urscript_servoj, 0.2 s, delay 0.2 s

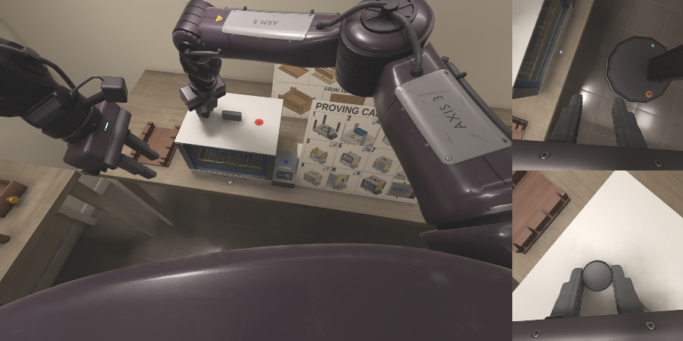R joints 99 -4 -106 61 -62 4 -52, 613 105 224, 31 17 -93, 50 -87 0, 30. L joints 135 71 -112 134 -74 33 -110, 353 180 342, 0 -36 -93, -100 0 0, 32. Torso joints 893. Base. Head -6 60. Camera 123 -3 686, 49 -5 -87, -10 -100 0
servoj([1.7311, -0.0700, -1.8574, 1.0576, -1.0899, 0.0618, -0.9145]) # right
rq_move(186) # right
servoj([2.3517, 1.2377, -1.9596, 2.3422, -1.2857, 0.5797, -1.9254]) # left
rq_move(181) # left
set_torso([0.893])
set_base([0.000, 0.000, 0.0000])
set_head([-0.0996, 1.0498])

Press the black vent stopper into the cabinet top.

servoj([1.7069, -0.0742, -1.8703, 1.0474, -1.0697, 0.0499, -0.9196]) # right
rq_move(255) # right
servoj([2.3509, 1.2375, -1.9606, 2.3397, -1.2855, 0.5795, -1.9279]) # left
set_base([0.000, 0.000, -0.0001])
